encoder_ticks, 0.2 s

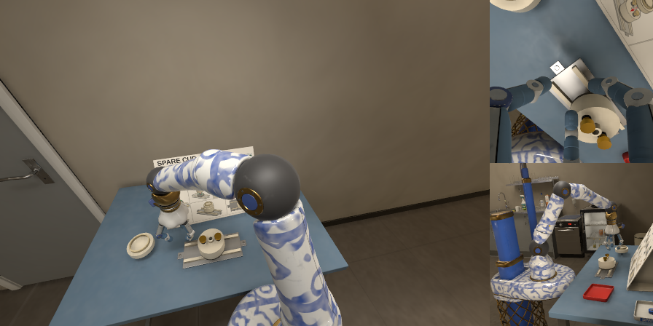R joints -24 23 23 99 -9 58 115, 394 315 112, 0 3 -100, 43 -90 -3, 48, tips 0 -35 147, 27 16 147, -26 15 147. Torso joints 491. Base. Camera 26 138 679, 79 -11 -60, -14 -99 0
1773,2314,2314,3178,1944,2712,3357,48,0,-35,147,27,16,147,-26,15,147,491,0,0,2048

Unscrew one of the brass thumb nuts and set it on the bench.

1780,2243,2248,3265,1990,2690,3565,39,0,-30,147,22,13,147,-22,12,147,491,0,0,2048
